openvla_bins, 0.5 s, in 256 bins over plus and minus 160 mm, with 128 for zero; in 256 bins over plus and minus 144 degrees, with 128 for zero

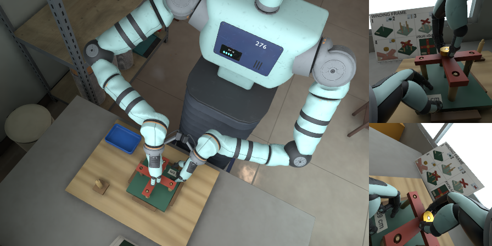R -96 177 918, -10 45 89, -2 89 -45, 21, tips 15 22 104, 17 56 105, 3 56 105. L -44 186 1006, -64 19 74, 14 -92 36, 18, tips 13 -18 104, 13 -61 105, 5 -37 62. Base. Camera 1041, 10 -46 -88

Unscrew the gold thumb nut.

127 128 128 132 109 91 20 127 128 128 128 128 128 128 128 128 128 128 128 128 128 128 60 128 128 128 128 128 128 128 128 128 128 128 128
